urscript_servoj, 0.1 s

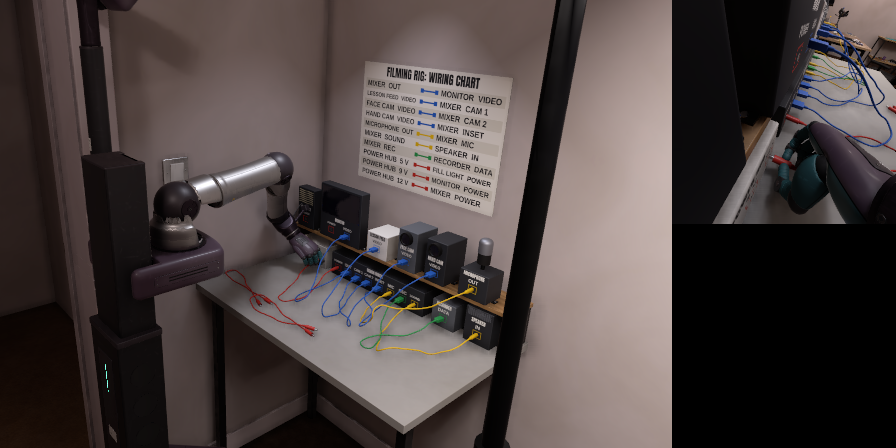R joints -5 84 37 63 87 -72 -8, 671 131 20, 42 2 -91, -1 -100 -3, 0, tips 18 38 105, 19 56 108, 7 45 63, -10 42 57, -20 38 54. Torso joints 785. Base. Camera -597 -1245 858, 66 67 -34, 72 -69 5
servoj([-0.0953, 1.4650, 0.6494, 1.1017, 1.5106, -1.2630, -0.1455])
rq_move(255)
set_thumb([0.018, 0.038, 0.105])
set_index([0.019, 0.056, 0.108])
set_middle([0.007, 0.045, 0.063])
set_ring([-0.010, 0.042, 0.057])
set_little([-0.020, 0.038, 0.054])
set_torso([0.785])
set_base([0.000, 0.000, 0.0000])

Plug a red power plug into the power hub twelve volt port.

servoj([-0.1056, 1.4673, 0.6453, 1.0858, 1.5036, -1.2702, -0.0968])
rq_move(254)
set_thumb([0.022, 0.063, 0.086])
set_index([0.025, 0.031, 0.087])
set_ring([-0.010, 0.042, 0.056])
